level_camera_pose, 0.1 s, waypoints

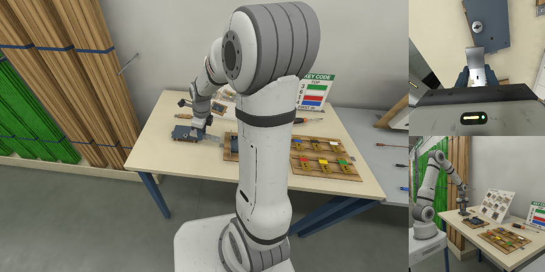R -11 549 500, 0 100 1, 32 -1 95, 36. Base. Camera 1506, 0 75 66, 100 0 0
R497637375500600501532499595036 B500500500

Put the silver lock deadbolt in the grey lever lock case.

R522637372501600501526499597000 B501500500
